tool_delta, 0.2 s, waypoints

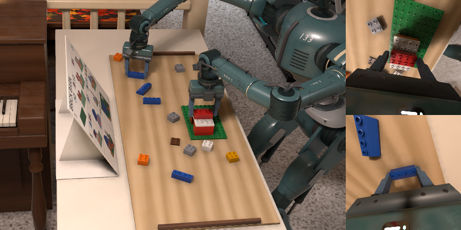R -38 1163 1849, -1 100 -1, -99 -1 13, 63. L 203 1111 1548, 1 100 1, 99 -1 16, 74. Base. Camera 1189, 5 59 81, 100 -9 0

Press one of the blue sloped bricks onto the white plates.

R500500496501500500490 L499499494 B500500500
